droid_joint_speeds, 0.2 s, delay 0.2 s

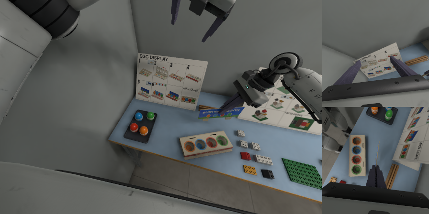R joints 61 43 -50 85 -94 97 -66, 511 -218 149, -4 35 -94, 98 18 2, 2. L joints 112 3 -79 75 -117 99 48, 602 -6 451, 71 12 -70, -18 -92 -34, 112. Torso joints 395. Base. Head 10 50. Camera 145 13 560, 63 12 -77, 18 -98 0

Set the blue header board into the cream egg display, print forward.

[0.25, -0.33, -0.57, -0.54, 0.51, 0.10, -0.05, 0.97, 0.00, 0.00, 0.00, 0.01, 0.00, 0.00, 0.01, 0.12, 0.003, 0.000, 0.000, 0.00, 0.00, 0.00]
